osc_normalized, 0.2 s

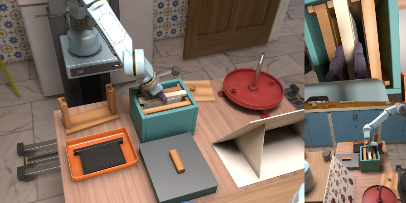R 655 194 157, 0 54 -84, 100 1 1, 20. Base. Camera 1419 -116 878, -70 25 -67, 31 95 2

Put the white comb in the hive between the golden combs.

[0.001, 0.000, -0.050, 0.032, 0.002, 0.000, 0.56, 0.000, 0.000, 0.000]
